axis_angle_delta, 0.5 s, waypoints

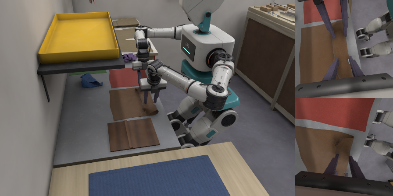R 403 56 39, 0 34 -94, -100 2 0, 42. L 401 171 38, 0 -34 -94, -100 2 0, 42. Base. Camera 657 1172 756, -19 -80 -56, -97 22 1

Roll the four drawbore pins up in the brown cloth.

right position: 2.1 0.0 -0.2; rotation: 0.80 -0.12 -0.59 0.3; gripper: 4.2
left position: 2.3 -0.1 -0.2; rotation: -0.15 0.04 0.99 0.2; gripper: 4.2
base: 0.0 0.0 0.0
